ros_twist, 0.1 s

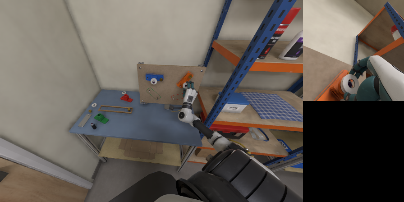R 466 -567 1136, 81 -59 0, -15 -21 97, 39, tips 15 19 124, 24 73 125, 6 73 125, -10 44 55, -22 42 50. Base. Head -30 42. Camera 64 -48 1544, 64 -37 -67, -50 -87 0

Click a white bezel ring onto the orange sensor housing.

twist: {linear: {x: 0.012, y: -0.007, z: 0.001}, angular: {x: 0.00, y: 0.00, z: 0.00}}
gripper: {position: 0.024}
thumb: {thumb_x: 0.000, thumb_y: 0.000, thumb_z: 0.000}
index: {index_x: 0.000, index_y: 0.000, index_z: 0.000}
middle: {middle_x: 0.000, middle_y: 0.000, middle_z: 0.000}
ring: {ring_x: 0.000, ring_y: 0.000, ring_z: 0.000}
little: {little_x: 0.000, little_y: 0.000, little_z: 0.000}
cmd_vel: {linear: {x: 0.000, y: 0.000}, angular: {z: 0.00}}
head: {pan: 0.00, tilt: 0.00}
